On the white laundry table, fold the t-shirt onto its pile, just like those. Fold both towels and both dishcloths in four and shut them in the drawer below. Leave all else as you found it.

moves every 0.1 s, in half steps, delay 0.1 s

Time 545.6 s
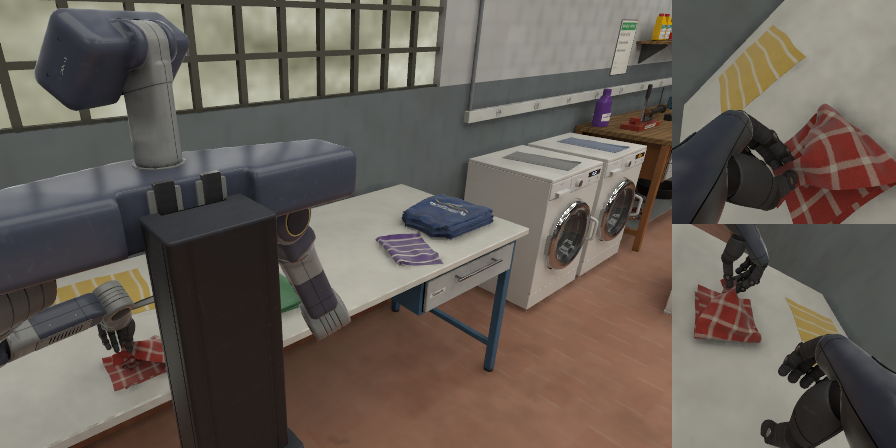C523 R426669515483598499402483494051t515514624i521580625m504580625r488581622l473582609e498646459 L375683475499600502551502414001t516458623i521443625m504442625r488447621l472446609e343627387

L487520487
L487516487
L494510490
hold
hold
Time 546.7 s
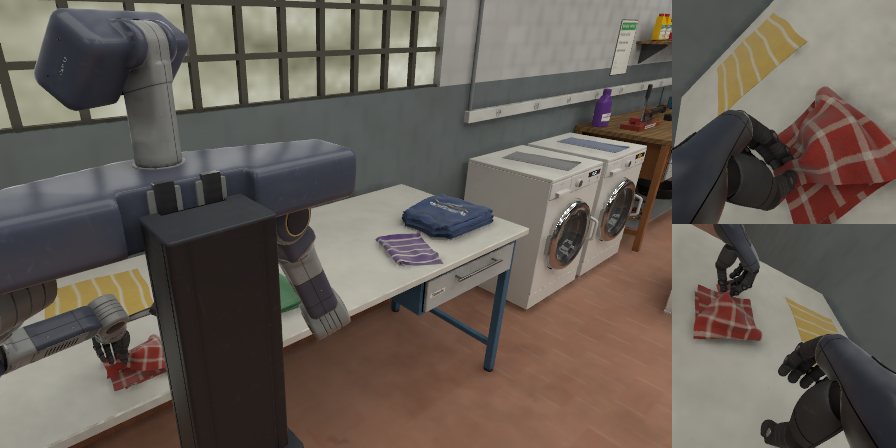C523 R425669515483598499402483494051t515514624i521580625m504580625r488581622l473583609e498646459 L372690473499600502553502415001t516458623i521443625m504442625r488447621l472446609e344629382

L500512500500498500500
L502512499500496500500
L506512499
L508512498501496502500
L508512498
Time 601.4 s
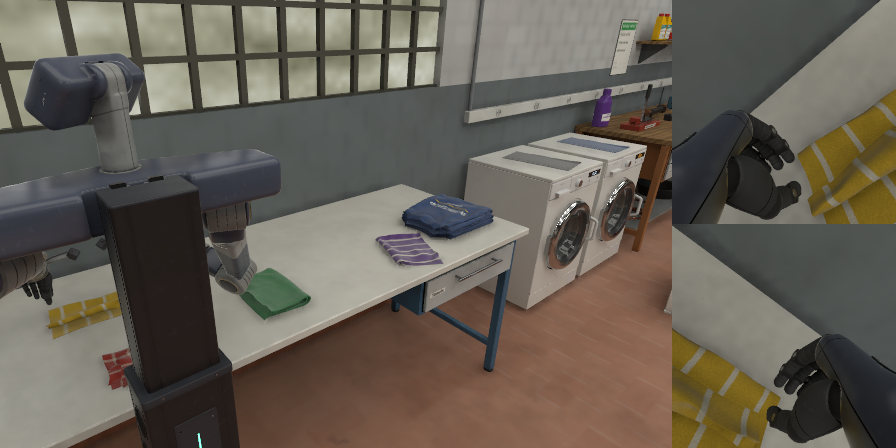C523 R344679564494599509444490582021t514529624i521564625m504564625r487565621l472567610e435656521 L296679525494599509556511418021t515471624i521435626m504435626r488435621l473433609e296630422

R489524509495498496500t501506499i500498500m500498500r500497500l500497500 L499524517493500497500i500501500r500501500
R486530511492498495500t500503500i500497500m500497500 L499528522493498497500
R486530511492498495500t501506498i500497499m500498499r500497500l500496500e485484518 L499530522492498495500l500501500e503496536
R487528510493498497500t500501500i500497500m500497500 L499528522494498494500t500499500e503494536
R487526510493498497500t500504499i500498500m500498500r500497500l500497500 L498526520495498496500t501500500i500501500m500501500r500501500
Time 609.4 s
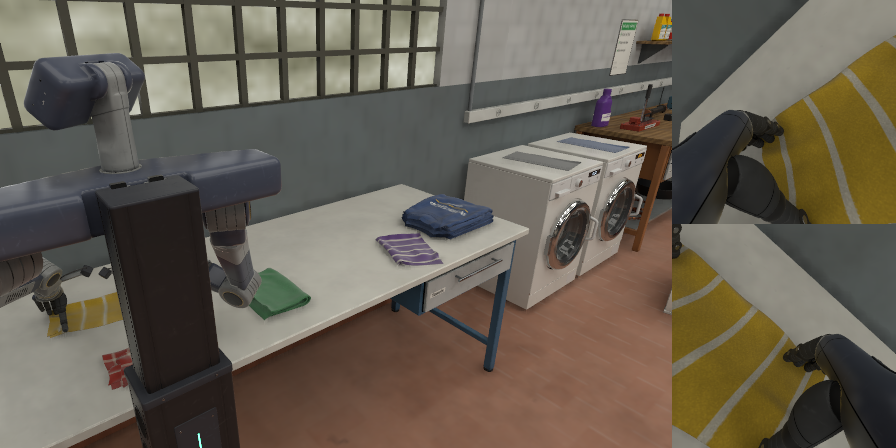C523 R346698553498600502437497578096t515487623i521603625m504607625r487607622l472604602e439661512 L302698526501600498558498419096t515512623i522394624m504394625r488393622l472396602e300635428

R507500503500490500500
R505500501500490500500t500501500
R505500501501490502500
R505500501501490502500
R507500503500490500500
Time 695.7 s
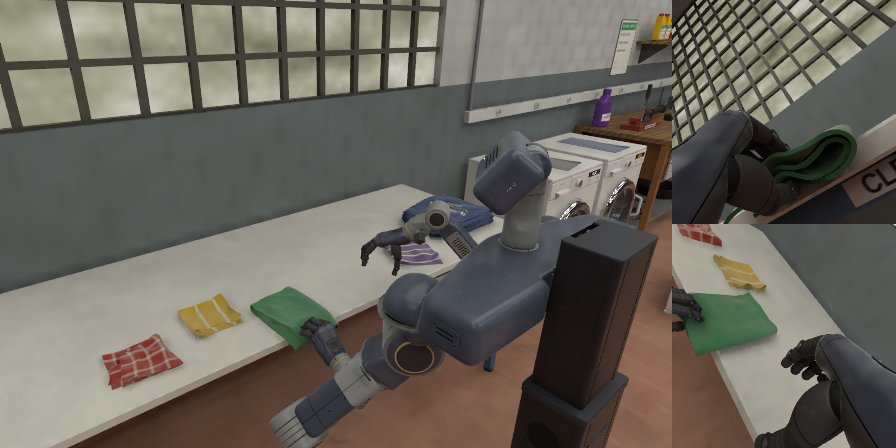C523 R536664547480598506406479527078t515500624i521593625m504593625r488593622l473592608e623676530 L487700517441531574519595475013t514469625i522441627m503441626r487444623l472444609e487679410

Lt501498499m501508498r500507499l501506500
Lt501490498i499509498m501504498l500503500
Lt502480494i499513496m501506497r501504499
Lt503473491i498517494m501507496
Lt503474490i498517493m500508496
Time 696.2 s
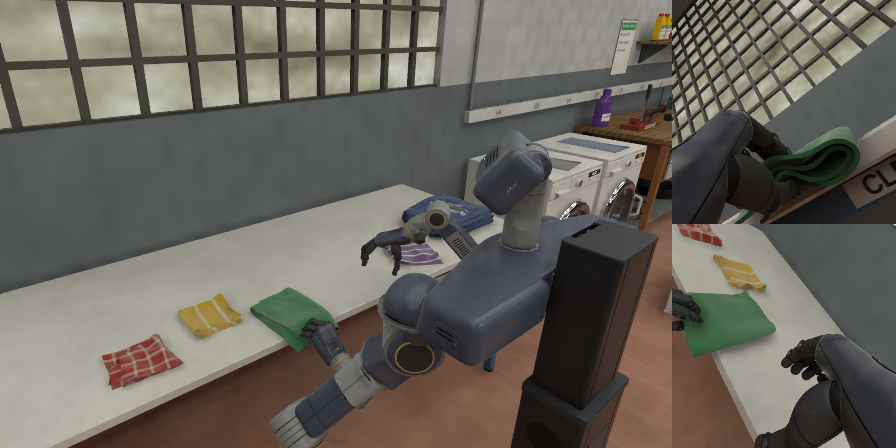C523 R536664547480598506406479527078t515500624i521593625m504593625r488593622l473592608e623676530 L487700517441531574519595476009t514468625i522444627m504444626r487450622l472450609e487679410

L497502499500500500500t503476491
hold
Li500516494r500503499
L497504499l501501500
L497500499
L497490499498500497500
L499480498495500496500
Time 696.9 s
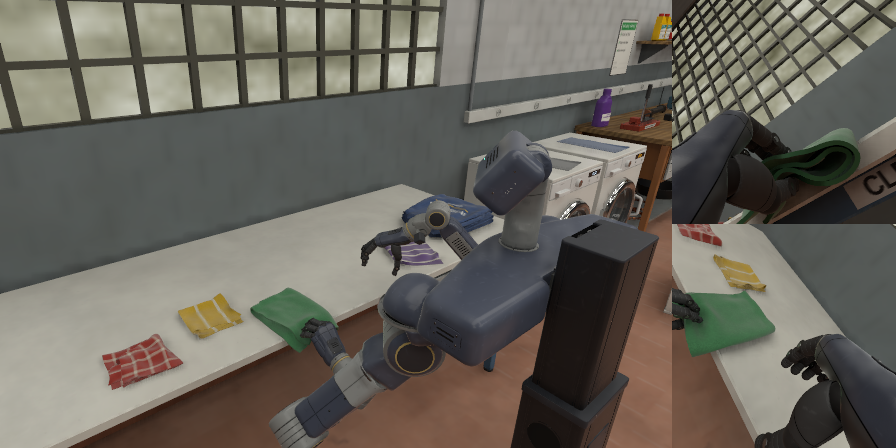C523 R536664547480598506406479527078t515500624i521593625m504593625r488593622l473592608e623676530 L487700517441531574519595476006t514466624i522444627m503444626r487450622l473451610e487679410

L500474500495498496500
L502474499495498496500
L502474496495500496500t503477492
L499468498492500495500
L495458503487500489500
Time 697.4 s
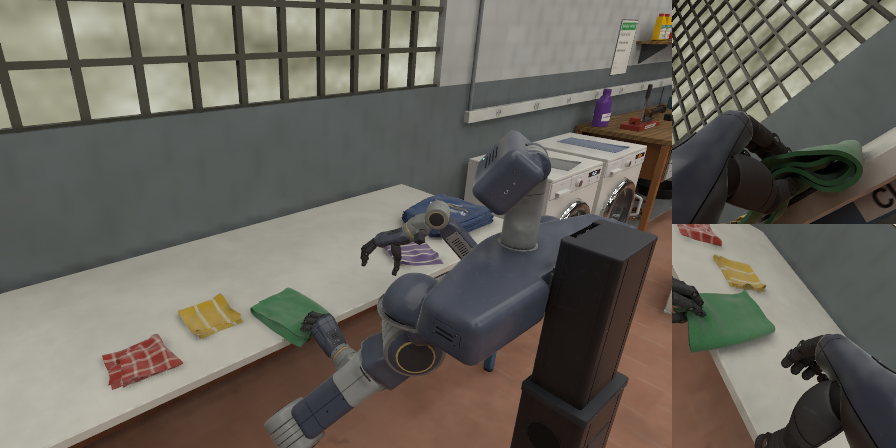C523 R536664547480598506406479527078t515500624i521593625m504593625r488593622l473592608e623676530 L487694517442537572523593471006t514465624i522445627m503444626r487451622l473451609e485677407

L494452506484500486500i497516494
L494450506482500485500m501509496
L495450508482500485500e484482505
L494450509482500485500t504476491i500516494e482478513
L492448510481500484500i500516494e479476520
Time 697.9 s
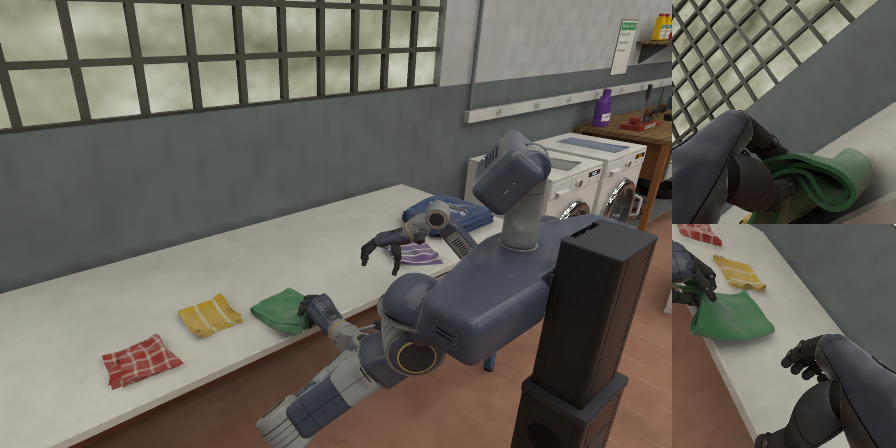C523 R536664547480598506406479527078t515500624i521593625m504593625r488593622l473592608e623676530 L486682518447555565534584458006t513466625i520445627m503445626r487452622l473451609e481673406

L490446511477500481500e477470531
L488444514476500480500e471460541
L489444516476500480500
L489444516474500481500i499516494
L488444514473500479500
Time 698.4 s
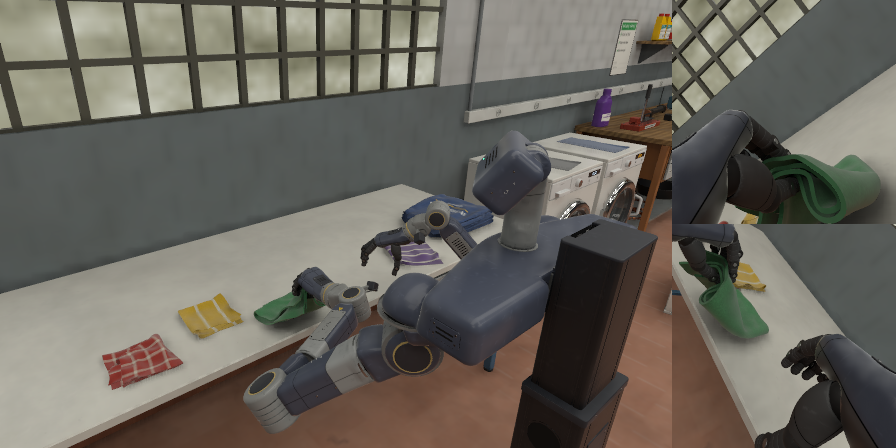C523 R536664547480598506406479527078t515500624i521593625m504593625r488593622l473592608e623676530 L483668522459576551548566441005t514466625i521446626m503446625r487452621l473451609e474664415

L489442516476500480500e476434550
L490440515480500482500t503474490e481434546
L489440513482500485500e488440542
L489442513482500485500m501507497e493444539
L489440513482500485500e496442540
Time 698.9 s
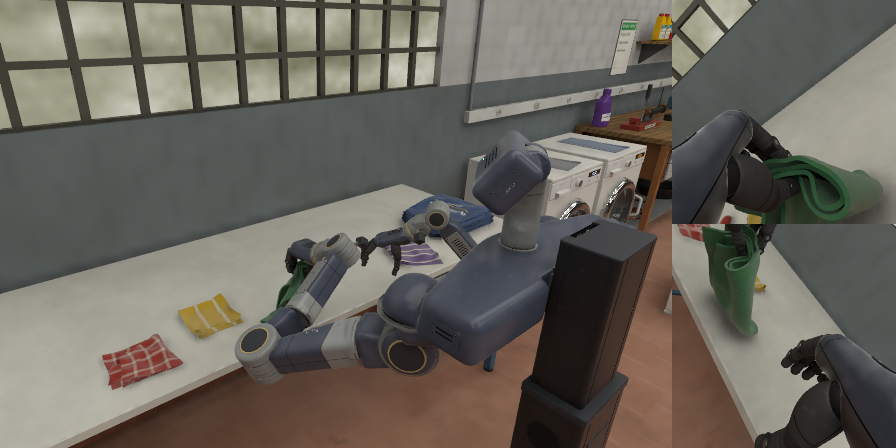C523 R536664547480598506406479527078t515500624i521593625m504593625r488593622l473592608e623676530 L480653526473591533557542429005t514467625i521447626m504447625r487452621l473451609e469647428

L489440513482500485500
L489440513483500487500
L489440513484500486500
L492452510487500489500
L495474503492500495500
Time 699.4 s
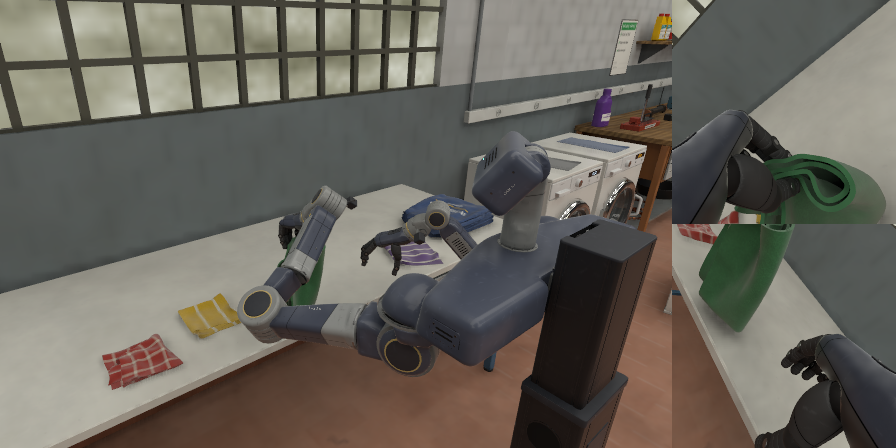C523 R536664547480598506406479527078t515500624i521593625m504593625r488593622l473592608e623676530 L477637530487598517561521424005t514467625i521447626m504447625r487452621l473451609e470631439

hold
hold
L501500497
hold
hold
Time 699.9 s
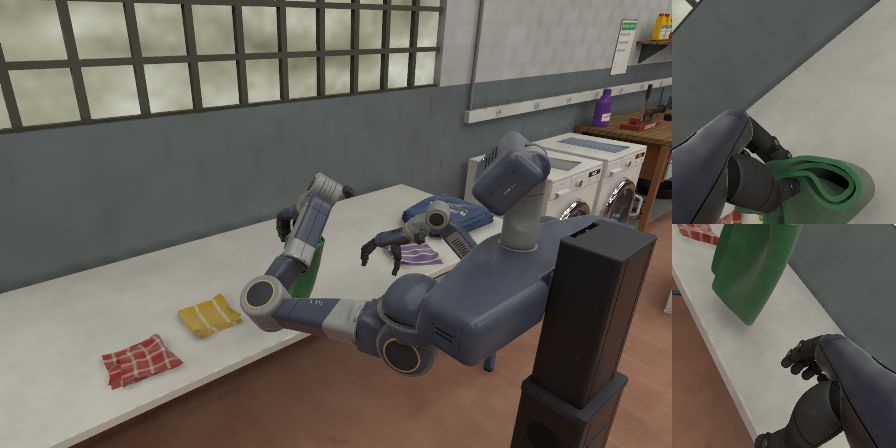C523 R536664547480598506406479527078t515500624i521593625m504593625r488593622l473592608e623676530 L476634530489598513561518423005t514467625i521447626m504447625r487452621l473451609e470628441

hold
hold
hold
L501500497 B499497500
B498491500
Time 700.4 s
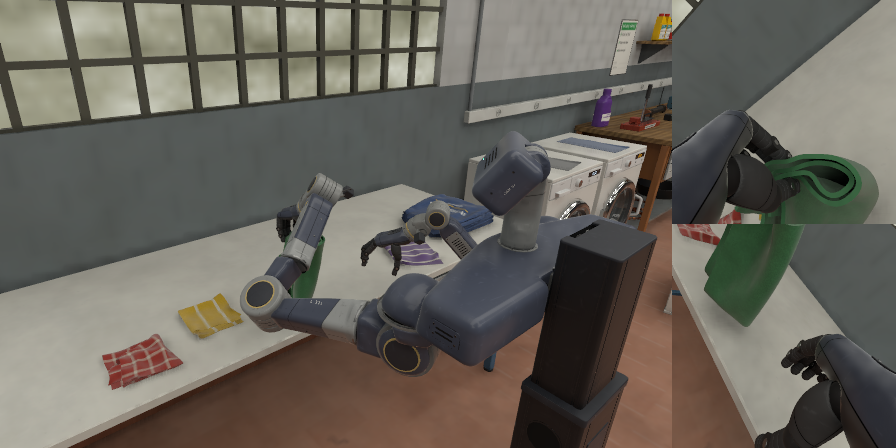C523 R536664547480598506406479527078t515500624i521593625m504593625r488593622l473592608e623676530 L476634530489598514561518423005t514467625i521447626m504447625r487452621l473451609e470628441

B498485500
L507496500 B497479500
B495472500
B494466499
B494462499
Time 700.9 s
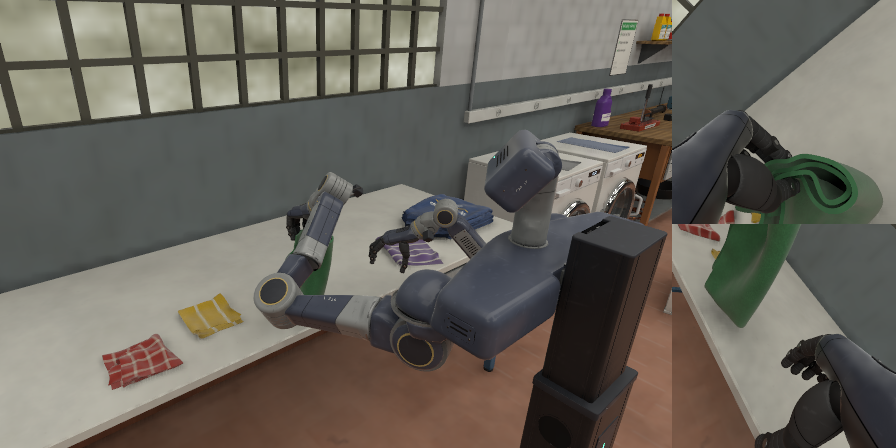C523 R544664551480598506406480527078t515500624i521593625m504593625r488593622l473592608e631676535 L484635534489598514562518423005t514467625i521447626m504447625r487452621l473451609e479629445

B493457500
B492452500
B491447499
B490443499
B490439500
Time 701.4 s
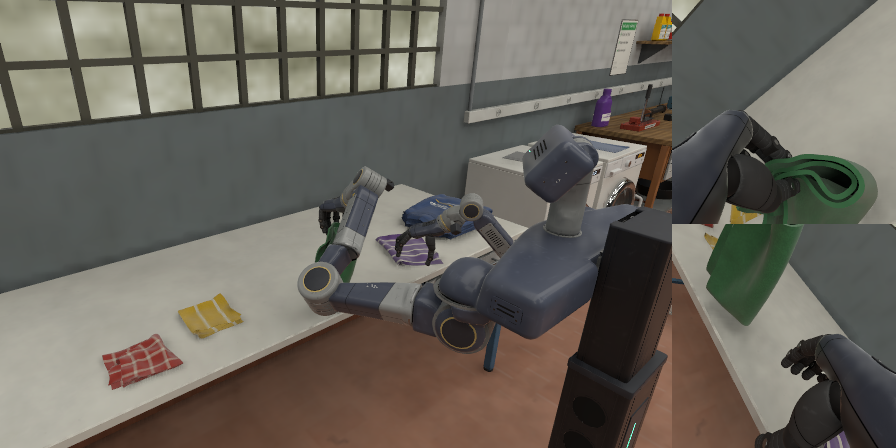C523 R567664564480598506406480528078t515500624i521593625m504593625r488593622l473592608e654676547 L507634547489598514561518423005t514467625i521447626m504447625r487452621l473451609e501629458

B490437500
B489434499
B488432499
B488431499
B488430499
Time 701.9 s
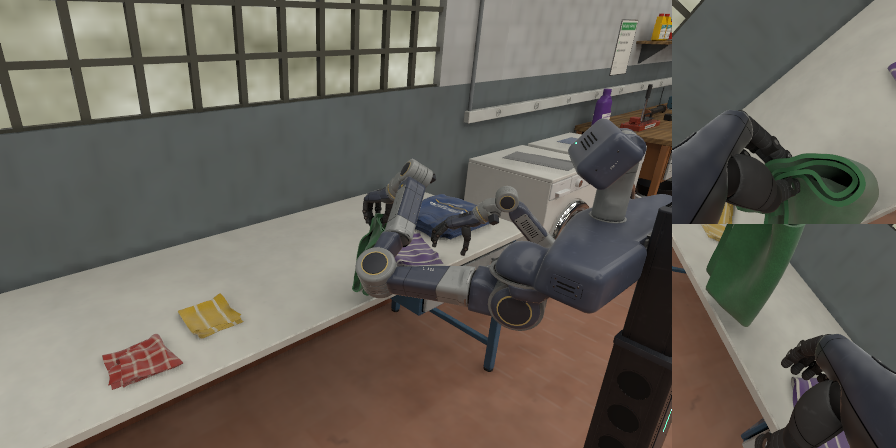C523 R599664582480598506406479528078t515500624i521593625m504593625r488593622l473592608e686676564 L539634565489598514561518423005t514467625i521447626m504447625r487452621l473451609e532629476

B488429499
B489429500
B489430500
B488432499
B488434499
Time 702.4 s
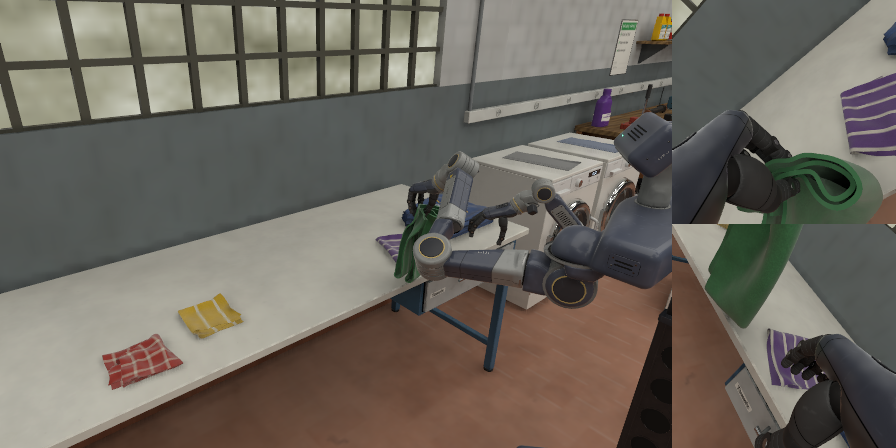C523 R634664601480598506406479528078t515500624i521593625m504593625r488593622l473592608e721676584 L574634585489598514561518423005t514467625i521447626m504447625r487452621l473451609e567629495

B489436499
B490438499
B491442500
B491446500
B492450499
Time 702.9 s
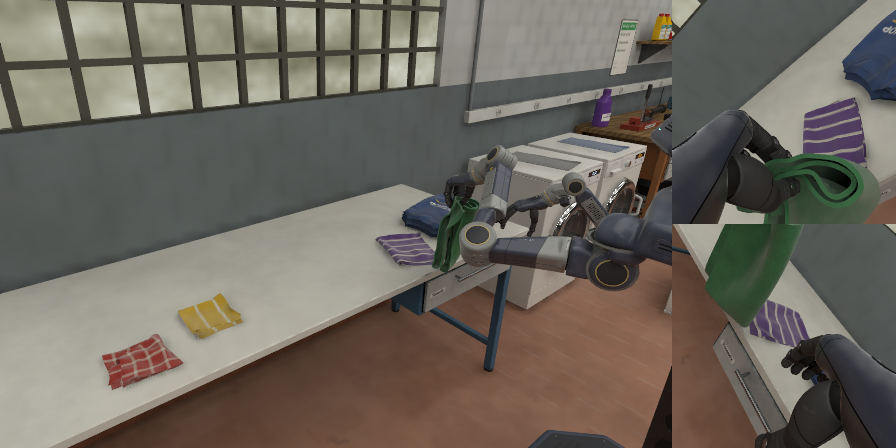C523 R666664618480598506406479528078t515500624i521593625m504593625r488593622l473592608e752676601 L606634602489598514561518423005t514467625i521447626m504447625r487452621l473451609e598629513

B492455499
B493460500
B494465500
B495471500
B496477500
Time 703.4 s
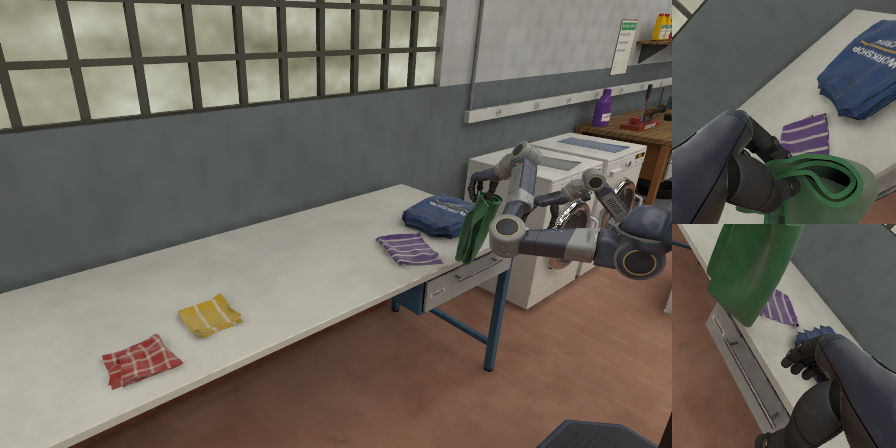C523 R688664630480598506406479528078t515500624i521593625m504593625r488593622l473592608e774676612 L627634614489598514561518422005t514467625i521447626m504447625r487452621l473451609e620629525

B498482500
B499488500
hold
hold
hold
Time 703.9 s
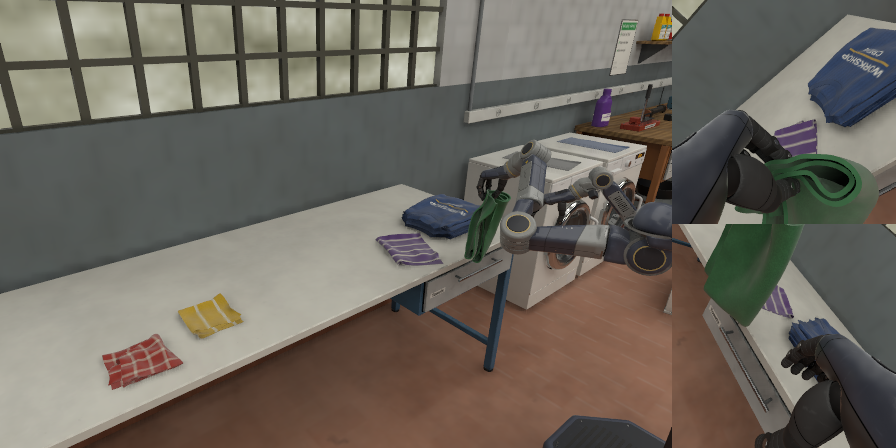C523 R695664635480598506406479528078t515500624i521593625m504593625r488593622l473592608e781676616 L635634619489598513561518422005t514467625i521447626m504447625r487452621l473451609e627629529

hold
hold
hold
hold
hold
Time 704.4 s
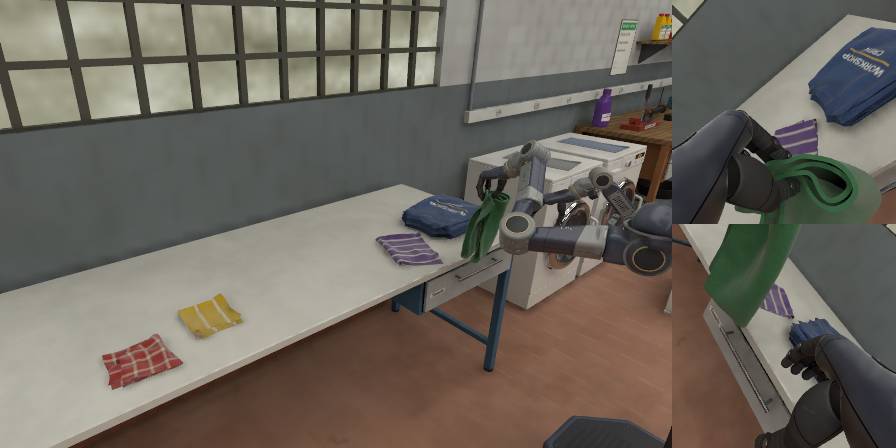C523 R695664634480598506406479528078t515500624i521593625m504593625r488593622l473592608e781676616 L634634618489598514561518422005t514467625i521447626m504447625r487452621l473451609e627629529

hold
R501502497
R502508499e498508501 L502496499e502502503
R502516499e499516503 Le501506506
R502522499e499524503 Le502510508
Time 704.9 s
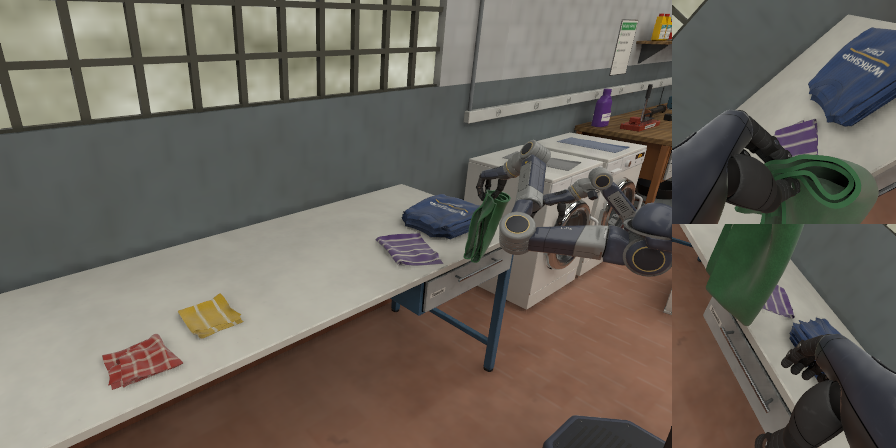C523 R694665634480598506406479528078t515500624i521593625m504593625r488593622l473592608e781677616 L634634618489598514561518422005t514467625i521447626m504447625r487452621l473451609e627629529

R501528497e498530501 Le502510508
R501532497e498534501 Le505512509
R501534497e498536501 Le505514509
R502534499e498536501 Le505512509
R502532499e498534501 L501498497e505512509
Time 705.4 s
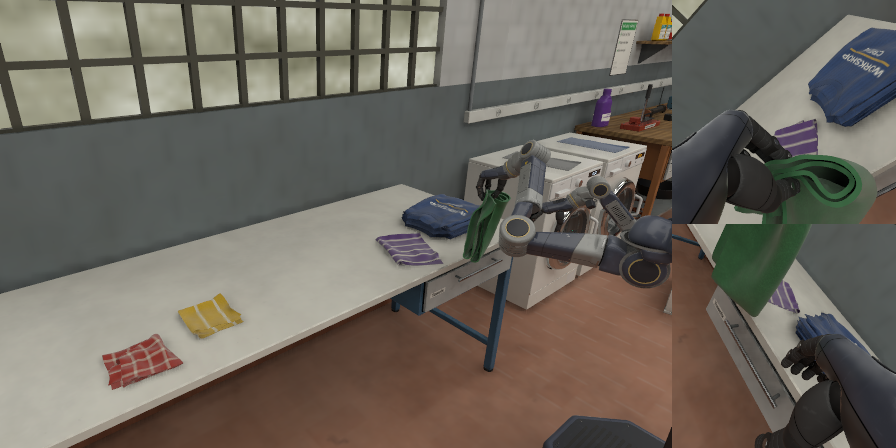C523 R694674634480598506406479528078t515500624i521593625m504593625r488593622l473592608e781686616 L634634618489598514561518422005t514467625i521447626m504447625r487452621l473451609e628632531

R502528499e498530501 Le504510507
R501522497e498522501 Le503508505
R501514497e500514500 L502500496
R501506497e500506500
L502498499
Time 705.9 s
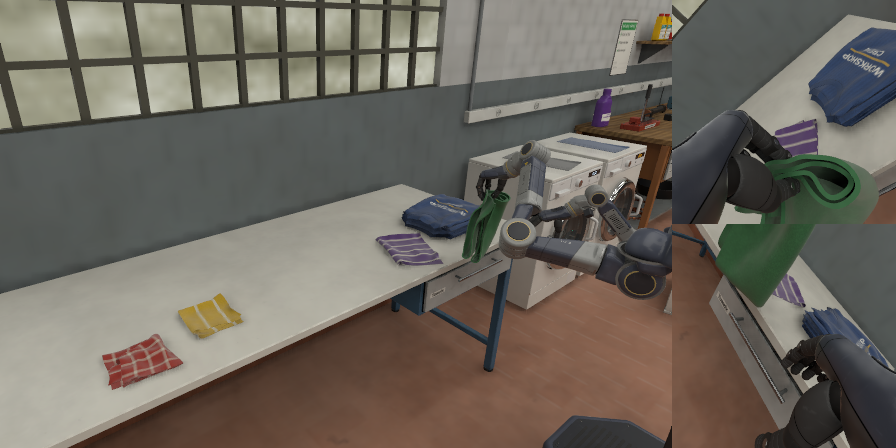C523 R695681634480598506406479528078t515500624i521593625m504593625r488593622l473592608e781693616 L634634618489598514561518422005t514467625i521447626m504447625r487452621l473451609e629634532

L502498499
hold
hold
R484514496505510509500t500501500i500498500m500498500r500499500l500501500 L486504473
R468526489513518518500t500505500m500499500r500496500l500499501 L472508449501500502500
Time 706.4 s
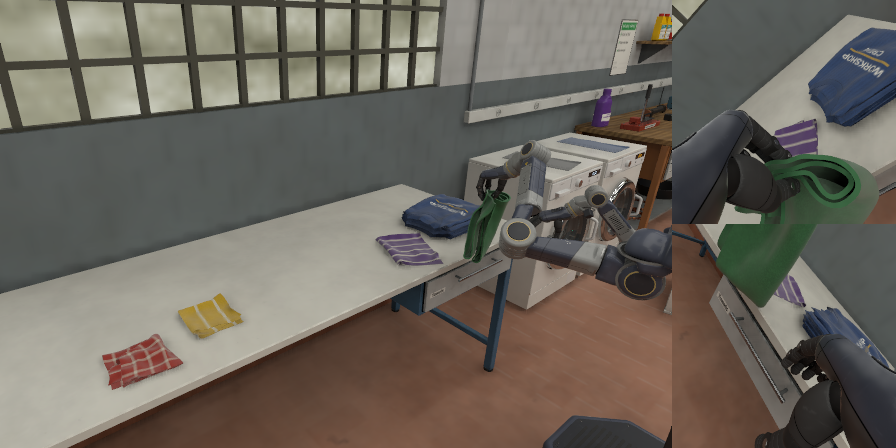C523 R695681634480598506406479528078t515500624i521593625m504593625r488593622l473592608e781693616 L634634618489598514561518422005t514467625i521447626m504447625r487452621l473451609e630634533

R460530484515520521500t501517501i500492501m500496500 L465508439503500501500
R460528484515522521500t500505500i500495500m500495500r500496500l500496501 L466506441503500501500
R461530486515522521500i501500500m500499500r500497500 L467508443
R462530488514522522500t500505499i500497500m500497500r500496500l500498500 L468508444501498502500e481520446
R462530488514522522500t500501500i500498500m500497500l499501499e497522460 L468510444e485520444
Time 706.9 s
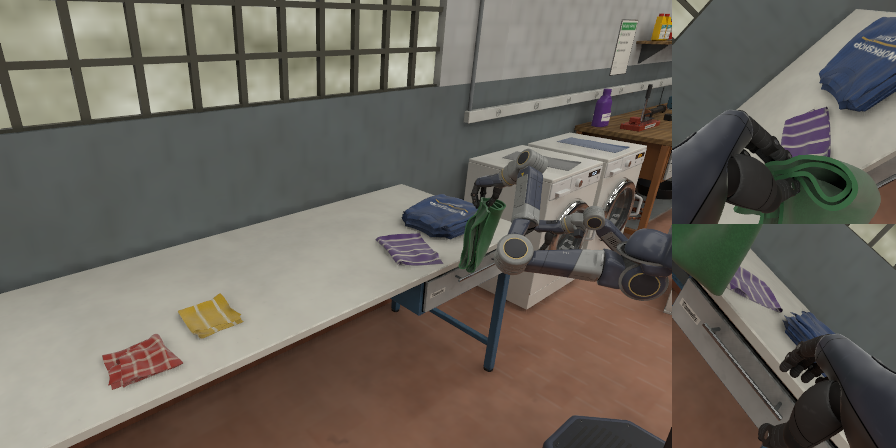C523 R683689632466591523419459541064t515509625i521588626m504588625r488588622l473586610e780706601 L626637603488598516560520423005t514467625i521447626m504447625r487452621l473451609e623641519

R462530488515522521500t500505500i500497500r500496500l499500499e493532431 L469508442501500502500
R463530490515522521500t500515498i500491499m500494499l499501499 L467508443
R464532487514522519500t500502500i500496500m500495500r500495500l499503498 L467508443503500501500
R463532490515522521500t500499500i500500499m500499500l499503498 L468508444
R460532489515522521500t500495500i500498500m500497500r500497500l499505498 L469508446
